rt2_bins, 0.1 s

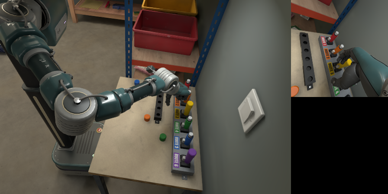R 604 -134 158, 1 0 -100, 75 66 1, 51, tips 15 13 124, 24 80 125, 6 79 125, -10 41 65, -22 39 58. Base. Camera 443 -678 786, 4 66 -75, 100 2 7

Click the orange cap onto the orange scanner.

0 113 127 115 128 128 142 118 128 128 128 128 128 128 128 128 128 128 128 128 128 128 128 128 128 128
